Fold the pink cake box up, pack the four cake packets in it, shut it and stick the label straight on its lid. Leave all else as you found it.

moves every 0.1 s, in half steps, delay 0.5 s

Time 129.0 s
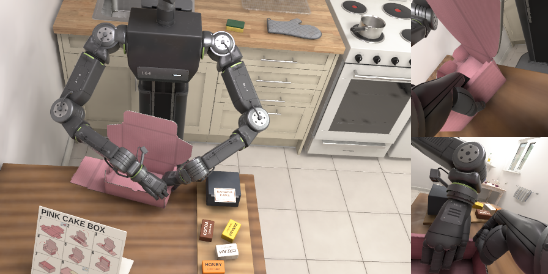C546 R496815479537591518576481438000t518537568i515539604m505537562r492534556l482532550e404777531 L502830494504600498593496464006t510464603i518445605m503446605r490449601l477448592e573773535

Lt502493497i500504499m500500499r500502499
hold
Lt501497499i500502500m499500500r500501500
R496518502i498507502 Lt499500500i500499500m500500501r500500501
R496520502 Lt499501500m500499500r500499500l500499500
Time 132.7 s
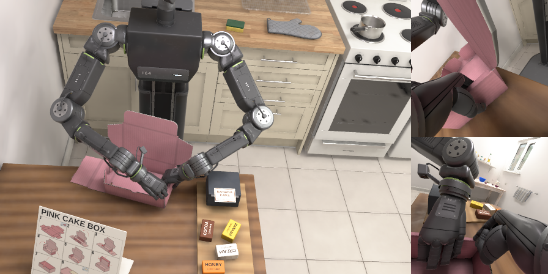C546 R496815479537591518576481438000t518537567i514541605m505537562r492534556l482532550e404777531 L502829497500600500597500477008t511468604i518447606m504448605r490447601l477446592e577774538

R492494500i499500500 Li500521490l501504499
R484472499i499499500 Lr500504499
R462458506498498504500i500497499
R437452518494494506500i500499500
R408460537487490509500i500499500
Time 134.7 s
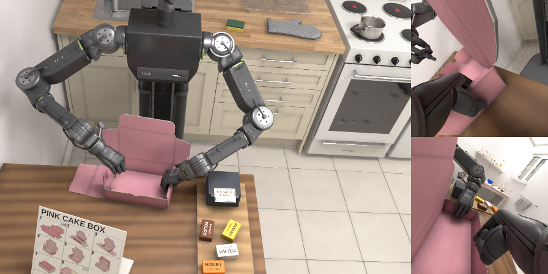C546 R456803492524597506586482452000t518537567i514540605m505537562r492534556l482532550e372762551 L502829497500600500597500477003t515466603i519450605m504451605r489451601l477453591e578774538

Ri500501500
Rt500500508i499509502m500500504 Lt501467480l501501500
Rt498491526i500525504m499505521
Rt496470536i502535503m499526538
Rt496455527i504538498m500548537
Rt497464512i505527496l501500500
Rt499478500i504515497m501530505
Rt499491498m501513499
hold
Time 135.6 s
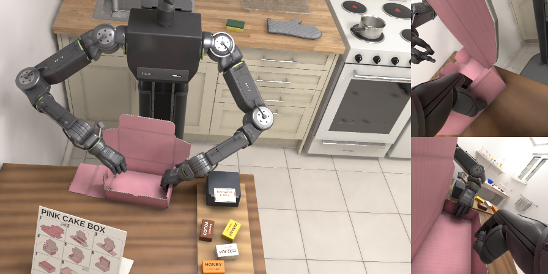C546 R456804492524597507586482452000t517536577i514550607m505537569r492534556l482532550e372762551 L502829497500600500597500477003t514466603i520450605m504451604r490452601l478453592e578774538

hold
Rt500499500
hold
Lt500467479i497521489m500509496l501502499
Rt500501500i500499500m500499500
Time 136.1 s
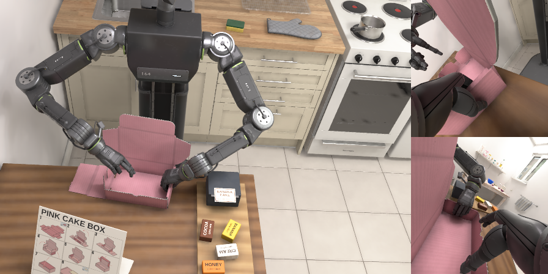C546 R456804492524597507586482452080t513491604i519589604m505588605r492534556l482532550e372762551 L502829497500600500597500477003t514466603i520450605m504451604r490452601l478453592e578774538

R493502510498496502500t500506501i500490501m500493500
R481506523496492504500t500512501i500485501m500487500
R468510534494488504500t500513501i500486500m500487500 L500500502
R462510540492484504500i500488500m500487500
R460512542492484504500i500488500m500488500
R460512542492482506500t500503499i500494500m500488500
R460512542492484506500t500502498i500495500m500495500 Lt501468480l501501500
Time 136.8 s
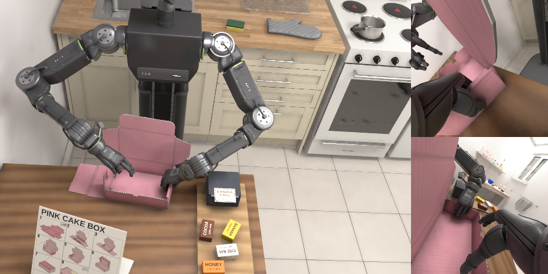C546 R456804493523597507586483453080t512492604i520583605m505586605r492534556l482532550e372762551 L502829497500600500597500477003t513466603i516450605m504451605r490451601l477453591e578774538

R460512542492482506500t500508499i500497500m500495500
R464516538494484504500t500511500i500495500m500495500
R472520532494486504500t500512500i500496500
R485530523496490502500t500503500i501500500m500500501
R497538514498492502500t501510498i500494499m500494499r500500499l500500499
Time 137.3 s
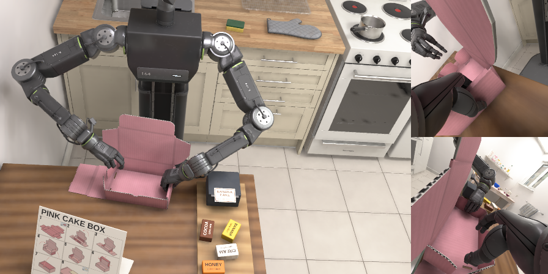C546 R449806500520598504591483462049t513505605i520565605m505567605r492534556l482532550e367759558 L502829497500600500597500477003t513466603i516450605m504451605r490451601l477454591e578774538

R506544506t500502500i500498500m500498500l500501500
R510546503500496500500t500507499i499497500m500496499
R510546501500496500500t501519495i499491498m499491497r500500498l500500498 Ll500502499
R510546503t500503500i500499500m500498500r500499500l500499500
R510538501500496500500t501510498i500494499m500494499r500500499l500500499
